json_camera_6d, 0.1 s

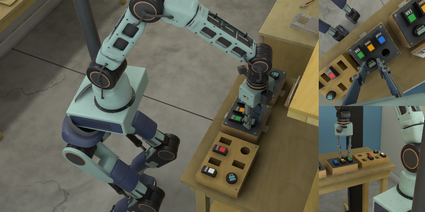R 311 44 1351, 10 63 77, 76 -55 36, 34. Camera 1165, -9 -63 -77
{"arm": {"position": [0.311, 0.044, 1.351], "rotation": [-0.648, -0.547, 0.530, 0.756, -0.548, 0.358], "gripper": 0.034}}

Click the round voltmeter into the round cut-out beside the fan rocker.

{"arm": {"position": [0.311, 0.044, 1.353], "rotation": [-0.648, -0.549, 0.527, 0.756, -0.547, 0.360], "gripper": 0.049}}
